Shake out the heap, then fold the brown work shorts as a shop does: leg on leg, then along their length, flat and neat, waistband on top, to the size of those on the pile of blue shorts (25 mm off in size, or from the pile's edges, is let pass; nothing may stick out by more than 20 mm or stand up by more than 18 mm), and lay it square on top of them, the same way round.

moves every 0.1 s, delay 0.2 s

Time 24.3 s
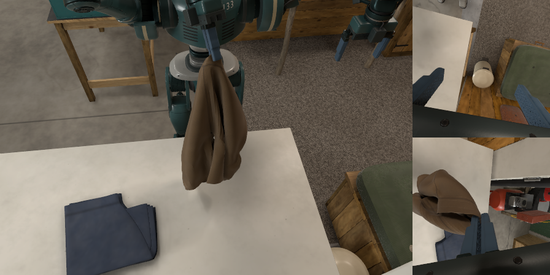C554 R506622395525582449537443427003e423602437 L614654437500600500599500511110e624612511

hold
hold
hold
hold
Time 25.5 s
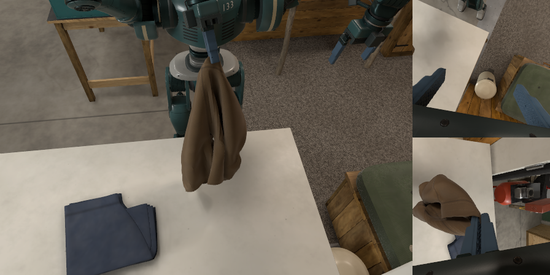C554 R505622393522584450520446418003e424601438 L605653434485599507595512530106e622608506

R498499496504511496500 L482498492505488510500
R498499497504511496500 L482499493505489509500
R498499497504511496500 L482499493505489509496
R498499496504511496500 L482498493505488510500
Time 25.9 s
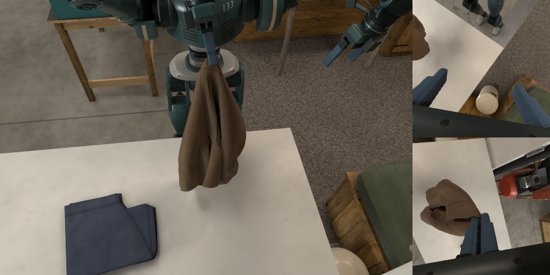C554 R504622391519585452500451413003e426600438 L596653430467594511584523549101e620606500

R498499496503511496500 L482498492505488510500
R499500497503510496500 L482498492505489509500e506509493
R499499496504510496500 L482498492505489509495e509514494
R499499496504511496500 L483498492504488509500e508513495
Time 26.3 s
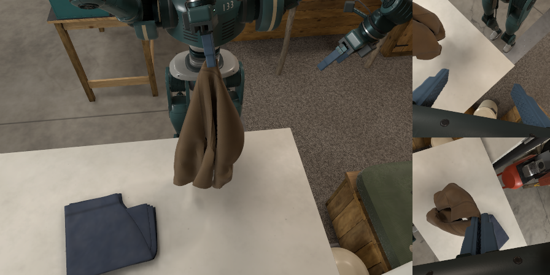C554 R503622390517587453484455412003e427600438 L589652427454588511571529564097e620606497

R498499497504511496500 L483498492504488510500e508513496
R498499497504511496500 L482498492505489510500e508514496
R498500496504511496500 L482497492505489510496e507513496
R498500496503510496500 L483498491505488510500e507514497
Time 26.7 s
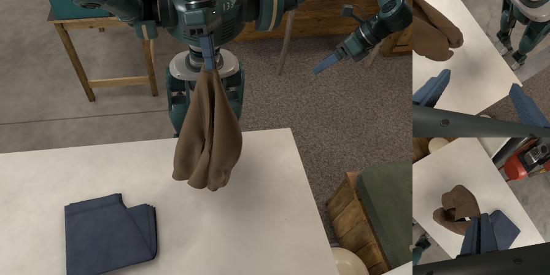C554 R503622388515589456467463413003e429600437 L581651424440580508554533577092e624612494

R499499497503510496500 L483498491505488509497e507514498
R499498497504511496500 L483497492505489509500e506513498
R498499497504511496500 L483497491504489510500e506513499
R498499496504511496500 L482498491505488510500e506514499
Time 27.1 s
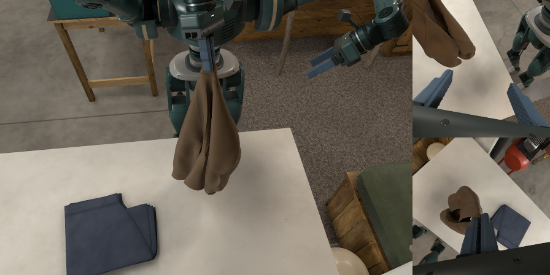C554 R502622386514590459452470418003e430599437 L573650420429570503535533588085e627618493

R499499496504511496500 L483497491505488509496e506515500
R499500497504511496500 L484497491505489509500e505513500
R499500497503511496500 L484497491505489510500e504511500
R498499496503510496500 L483497491504488510500e504512501
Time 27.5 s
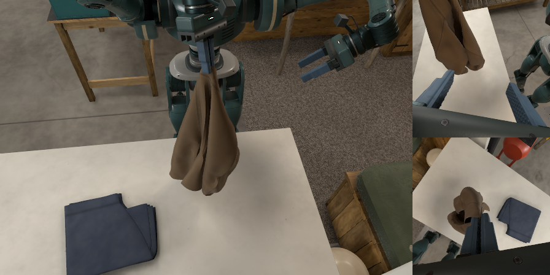C554 R501622385513592462437478426003e432599437 L566649416420559494514529595081e629624492

R498498496504510496500 L484498490504488509496e504512500
R499499497504511496500 L484498490505488509500e504512499
R499499497504511496500 L484497491505488510500e503511500
R499499497504511496500 L484497491505489510500e502507501
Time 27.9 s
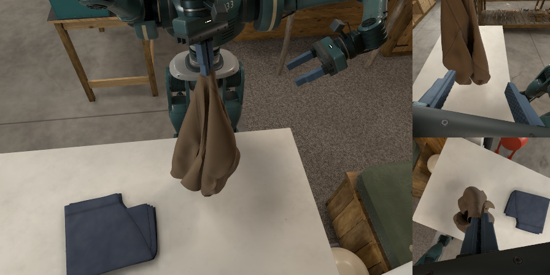C554 R501622383513593466424487436003e433600436 L558648412414548483493522597077e631629492

R499499497504511496500 L485497491505489509495e501504500
R499499496504511496500 L485497490505488509500e501504499
R498499496504511496500 L485497490504488510500e501504499
R499499497503510496500 L485498491504489510500e500502498
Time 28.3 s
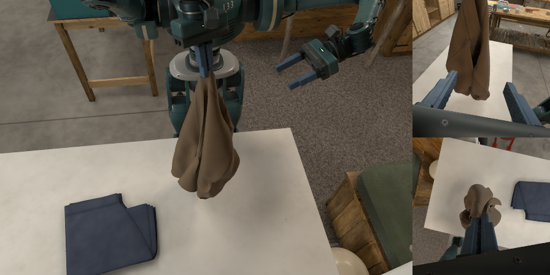C554 R500622381513594470413496451003e436600436 L550646407412536469471510595072e632632492

R499499497503510496500 L486498491505489509500e500502497
R499499498502506497500 L492499495503493505500
R500500499501502499500 L498500499500498502497
L500500500500500500500
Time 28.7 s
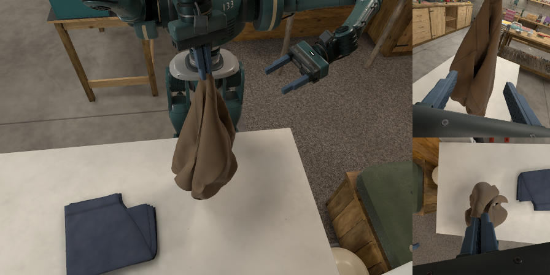C554 R500622380514595472407503463003e436600436 L545646404413528459457500590072e632633491

R500499501
hold
hold
hold
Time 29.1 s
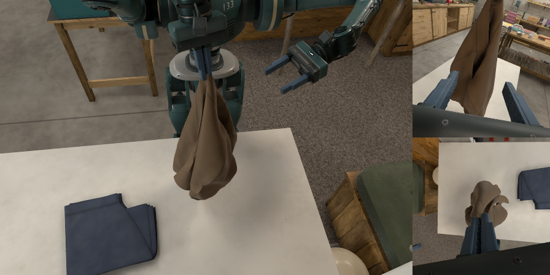C554 R500622380514595472407503463003e436600435 L545645403413527458456500590069e632633491

hold
hold
hold
hold
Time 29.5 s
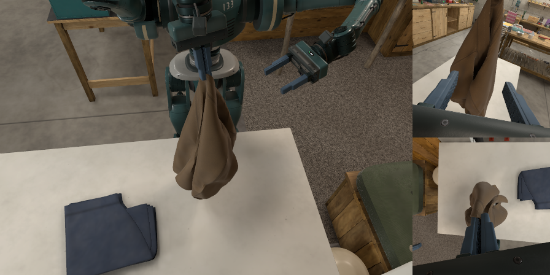C554 R500622380514595472407503463003e436600435 L545645403413527458457500590069e632633491

hold
hold
hold
hold
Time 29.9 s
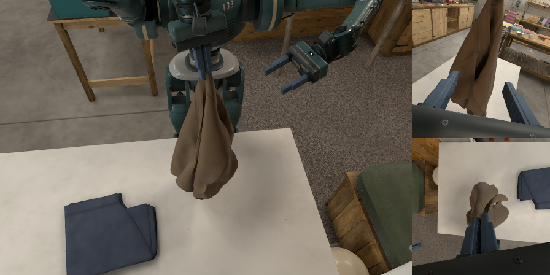C554 R499622380514595472407503463003e436600435 L545645403413527458457500590069e632633491

hold
hold
hold
hold
hold
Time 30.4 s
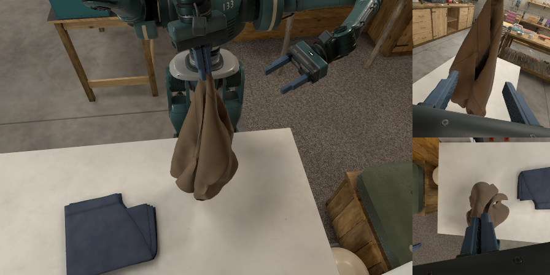C554 R499622380514595472407503463003e436600435 L545645403413527458457500590069e632633491

hold
hold
hold
hold
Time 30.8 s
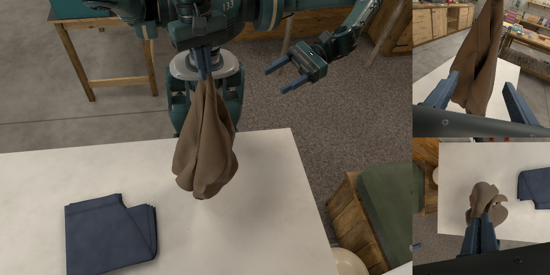C554 R499622380514595472407503463003e436600435 L545645403413527458457500590069e632633491

hold
hold
hold
hold
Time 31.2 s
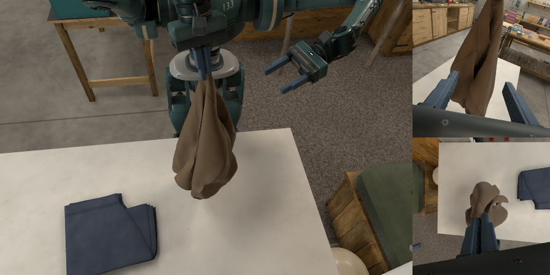C554 R499622380514595472407503463003e436600435 L545645403413527458457500590069e632633491

hold
hold
hold
hold
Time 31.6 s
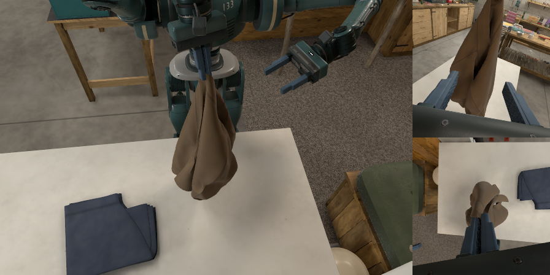C554 R499622380514595472407503463003e436600435 L545645403413527458457500590069e632633491

hold
hold
hold
hold
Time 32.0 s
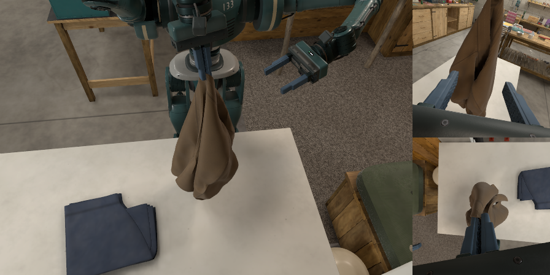C554 R499622380514595472407503463003e436600435 L545645403413527458457500590069e632633491

hold
R499499498498498505500 L495501499499498501500
R499499495496496509500 L491502498499496501500
R499499495495495511500 L490503498499495501500e500502497
R498499494495496511500 L490502498498495502500e500504497
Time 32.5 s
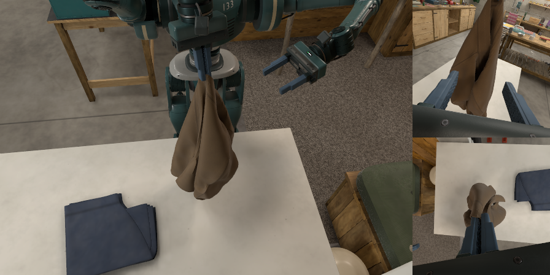C554 R499622379510595471408498461003e437600436 L543646403414526456455500589069e632633491

R498499494495496512500 L490502498498495502500e499500497
R498499495495495512500 L490501498499495502500e498497496
R498498495494495511500 L490501498499495502500e499498496
R498498494495495511500 L490502498499495501500e498497495
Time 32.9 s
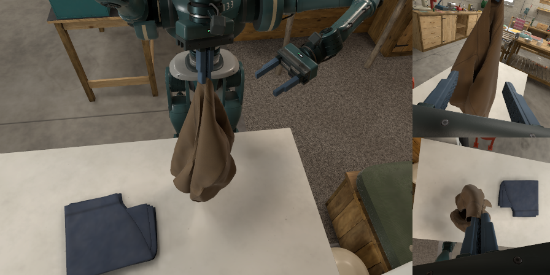C554 R499622377496593464413479456003e443599436 L539647402417523449448501585069e631633489

R499499494495495511500 L490502498499495501500e497493495
R499499494495496512500 L490502498498496502500e497491495
R498498495495496511500 L490502498498496502500e495488494
R499498495495495511500 L490502498499495502500
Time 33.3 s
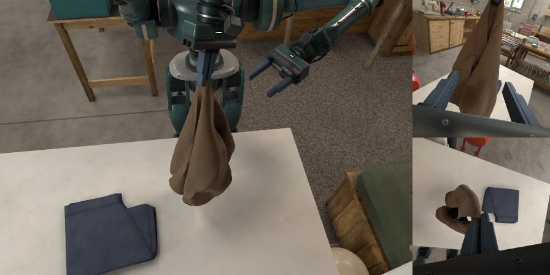C554 R498621374483588457422461451003e448598438 L534648401421521443442501581069e630631487

R499498494495495511500 L490501498499495502500
R499498494495495511500 L491501498499495502500e490481493
R499498494495495512500 L491502498499495501500e488479492
R499498495495495512500 L490502499498495501500e488481491
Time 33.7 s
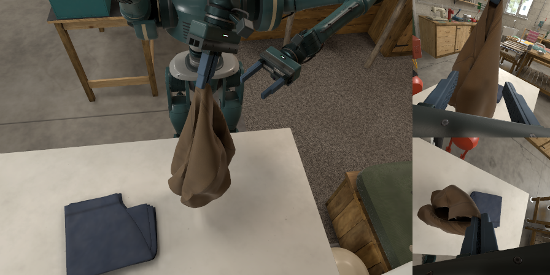C554 R497621371471580448435443449003e452597439 L529649400425516436435500576069e626623483

R499498495495495511500 L490502498498495502500e488482489
R499498494495495511500 L491502498499495502500e487484488
R499497494495495511500 L490502498499495501500e486485488
R499497494495495512500 L490502498499495501500e485486488
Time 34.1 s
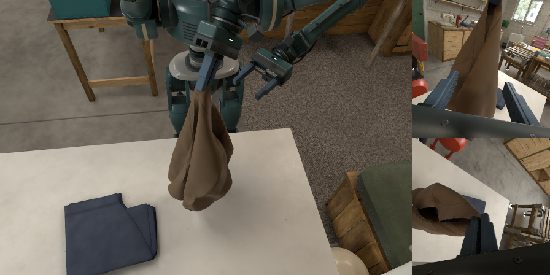C554 R497620368462570440450430449003e455596440 L525649399430513430430500571069e621615479

R499497495495496512500 L491502498498495502500e485487487
R500498495495496510500 L492502498498496502500e486489487
R500498497497497506500 L495501499e492494493
L498500500500499500500e497499498
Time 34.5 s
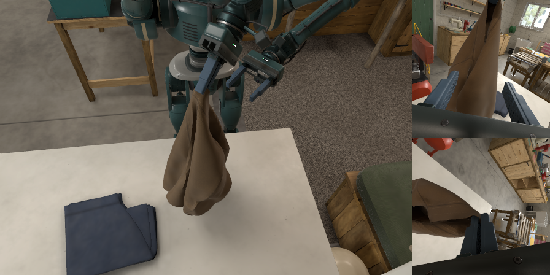C554 R497619366455559432466419452003e456596441 L521650398435510425425500566069e614610473

hold
hold
hold
hold
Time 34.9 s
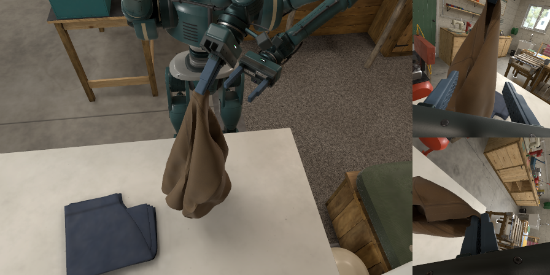C554 R497619366455557432468418452003e457596441 L520650398435510424424500565069e614609473

hold
hold
hold
hold
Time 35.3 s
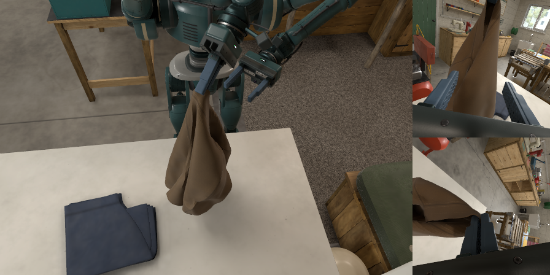C554 R497619366455557432468418452003e457596441 L520650398435510424424500565069e614609473

hold
hold
hold
hold
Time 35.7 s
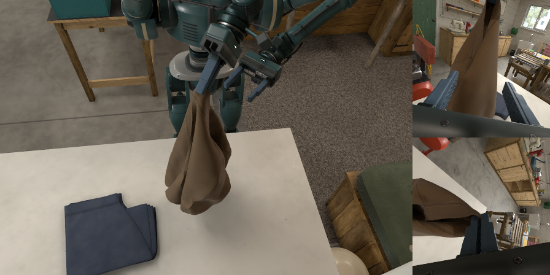C554 R497619366455558432468418452003e457596441 L520650398435510424424500565069e614609473

hold
hold
hold
hold
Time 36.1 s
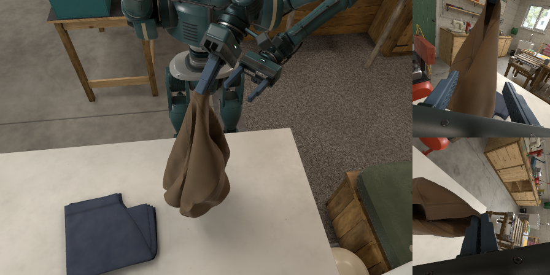C554 R497619366455558432468418452003e457596441 L520650398435510424424500565069e614609473

hold
hold
hold
hold
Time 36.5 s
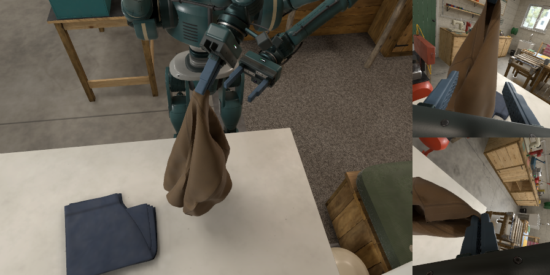C554 R497619366455558432468418452003e457596441 L520650398435510424424500565069e614609473

hold
hold
hold
L501499500
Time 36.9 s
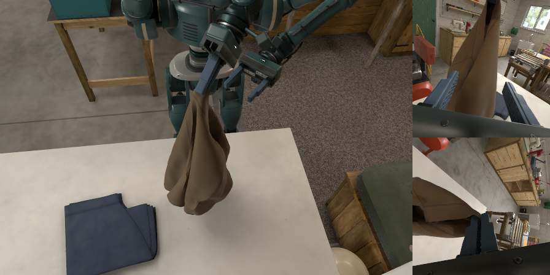C554 R497619366455558432468418452003e457596441 L520650398435510424424500565069e614609473

L503498500499500499500
L506496499497500497500
L508494499495499496500
L510492499494499496500
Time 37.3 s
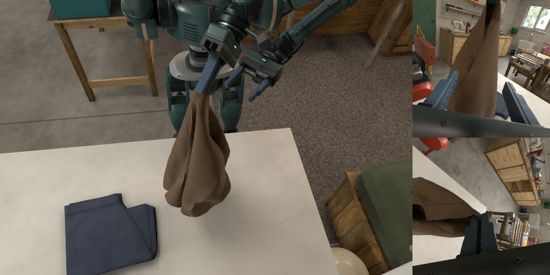C554 R497619366455558432468418452003e457596441 L521650398435510424424502565069e614609473

L512491499494499495500
L514489499493499493500
L516488499491499492500
L519487499490499492500
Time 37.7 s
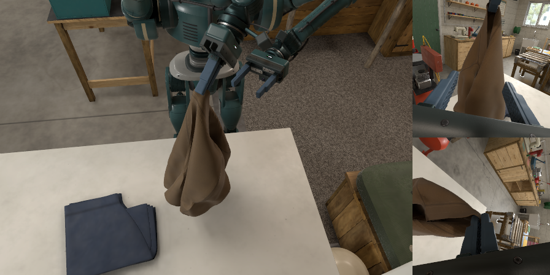C554 R497619366455558432468418452003e457596441 L526646397437507423424514563069e616609477

L521485500490498491500e506498521
L521484501489498490500e505496523
L522484502488498489500e507501523
L524483503488497488500e509505525
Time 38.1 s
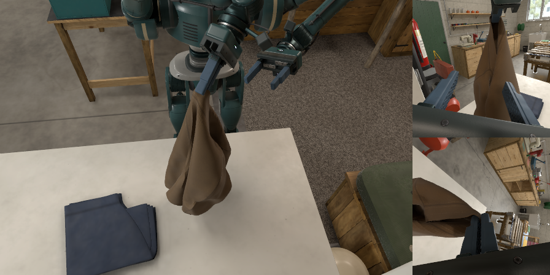C554 R497619366455558432468418452003e457596441 L536639397440503420426536557069e620609488

L525483504488497488500e509507525
L525484505487497487500e509509526
L525484506486497487500e509512525
R500499500 L524484507486497486500
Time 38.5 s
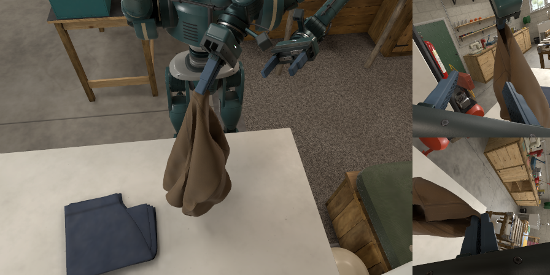C554 R497619366455558432468418452003e456595441 L545633398443499418432557546069e623611497

L524486508486497486500
L522488508486497486500
L520489508486497485500
L518490508486497484500
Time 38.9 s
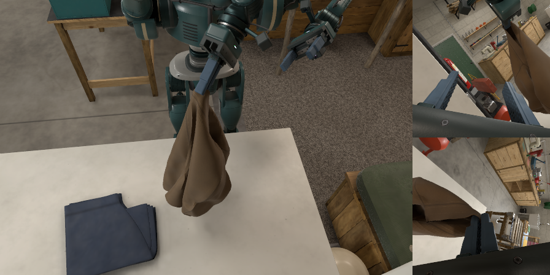C554 R497619366455558432468418452003e457596441 L556626402446492416445578529069e628617508

L515492508486498484500
L512494507486498484500e509532508
L508495506486498483500
L504496505486499483500
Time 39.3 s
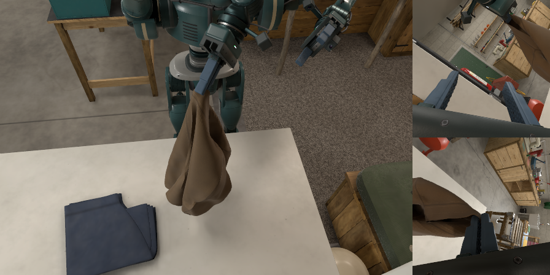C554 R497619366455558432468418452003e457596441 L564622405446487417465593508069e631628515

L500497504486500482500
L497498502484500481500
L496497497482498479500
L496494492478496476500e503527479
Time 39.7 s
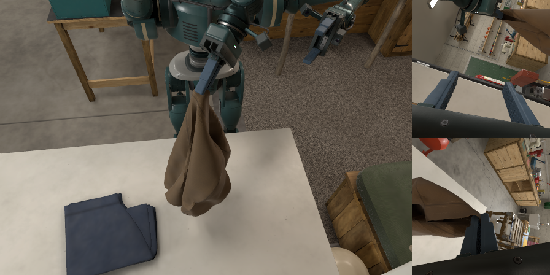C554 R497619366455558432468418452003e457596441 L565621407443483420496598482069e635645514

Re501498500 L498492485474494472500e501526472
Re500500500 L501488477468490468500e499521467
Re500501500 L504484472461486465500e498515465
L507485472459484465500e496509470
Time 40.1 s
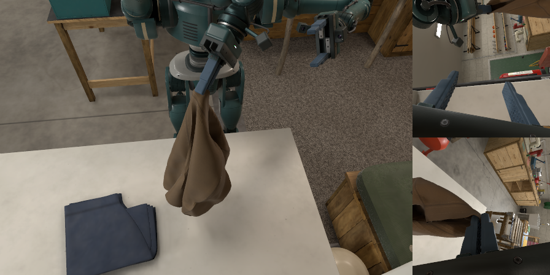C554 R497619366455557432468418452003e457595441 L564618402442477422531582452069e636654506

L508488475461482466500e496506474
L506490478461481467500e495505475
L504494479461481467500
L499498481463481466500
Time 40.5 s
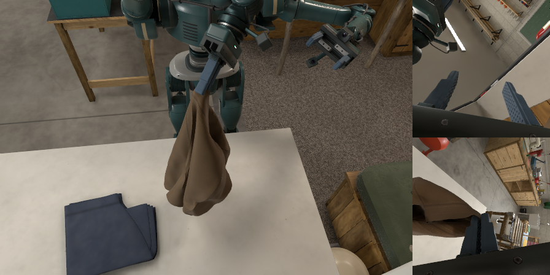C554 R497619366455558432468418452003e456595441 L567612390445460427573519434069e634659492

L494502484465482467500e494501479
L490505487465484468500e494497480
L486507489465485468500e493496479
L483512489466486468500e492498479
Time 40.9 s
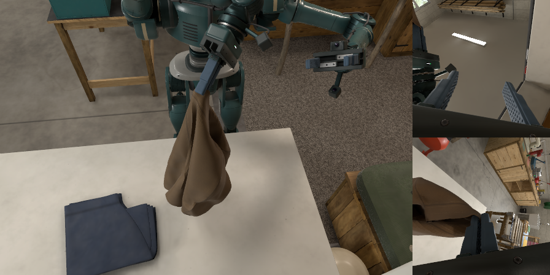C554 R497619366455558432468418452003e457596441 L566611382440450437579448467069e631660482

L482514491468487469500e493498483
L480517493468489470500e493496484
L480519494469491471500e492495483
L480521494470493473500e492495484
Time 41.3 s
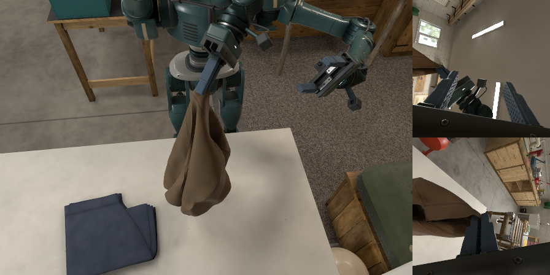C554 R497619366455558432468418452003e457596441 L558617378428453449544412519069e628659473

L481523495470495473500e492494485
L482524496471496474500e492492485
L484524497473498476500e493491488
L486524498475499477500e493494489
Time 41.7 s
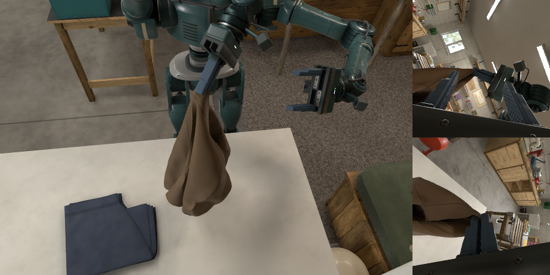C554 R497619366455558432468418452003e456595441 L549626375415465461504421562069e624657466

L488523498477500479500e494493491
L490524498478501481500e493493489
L492522499480502483500e494494491
L494520499483503484500e494495492
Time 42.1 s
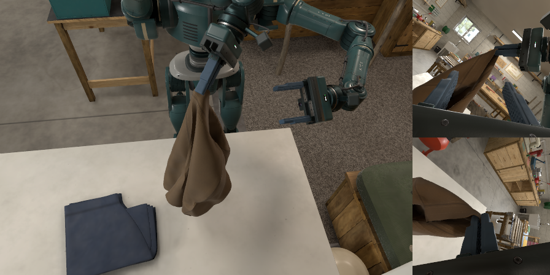C554 R497619366455557432468418452003e457595441 L543637374406483470481453586069e621653461

L496518499485503486500e494494492
L497516499487503488500e496495496
L498514500489503489500e496495495
L499512500491503491500e497497497
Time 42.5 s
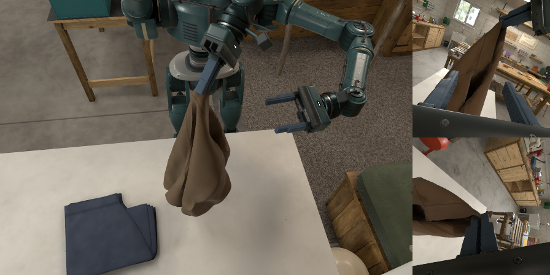C554 R497619366455558432468418452003e457596441 L541646373403498477477482596069e619651457

L500509500493502493500e498497498
L499507500495502495500e498498498
L499504500496501497500e499499499
Le500500500
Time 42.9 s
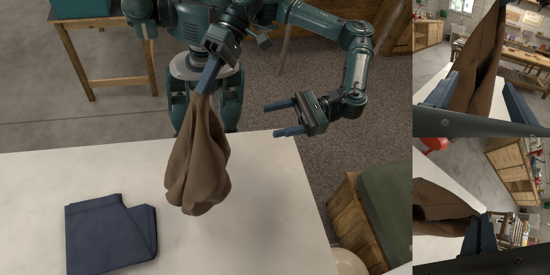C554 R497619366455558432468418452003e457596441 L540651373402508480480497598069e617649456

hold
hold
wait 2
L486501497500501500500
L471502494500501500497
